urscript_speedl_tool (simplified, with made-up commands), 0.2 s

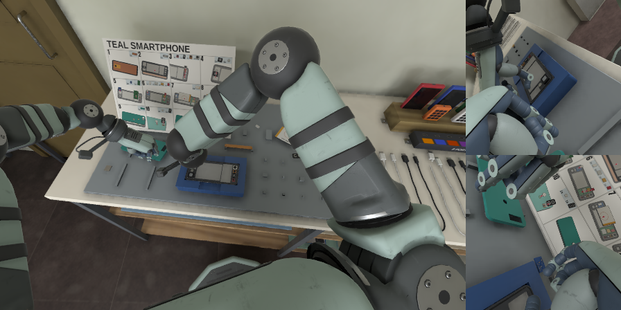R -134 567 349, -1 100 3, -30 -3 95, 17, tips 14 19 90, 14 60 91, 6 37 62, -8 34 55. L -253 543 331, 0 100 1, -100 0 8, 0, tips 18 -37 67, 15 -39 104, 5 -36 62, -8 -33 56. Base. Head -18 57. Camera 629, 0 84 54, 100 0 0

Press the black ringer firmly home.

right: speedl(in_tool([-0.022, 0.098, 0.019, 0.02, -0.01, -1.17]), a=5)
right: rq_move(198)
right: set_thumb([0.000, 0.000, 0.000])
right: set_index([0.000, 0.000, 0.000])
right: set_middle([0.000, 0.000, 0.000])
right: set_ring([0.000, 0.000, 0.000])
left: speedl(in_tool([0.000, 0.000, 0.000, 0.00, 0.00, 0.00]), a=5)
left: rq_move(255)
left: set_thumb([0.000, 0.000, 0.000])
left: set_index([0.000, 0.000, 0.000])
left: set_middle([0.000, 0.000, 0.000])
left: set_ring([0.000, 0.000, 0.000])
set_base([0.000, 0.000, 0.00])
set_head([0.00, 0.00])
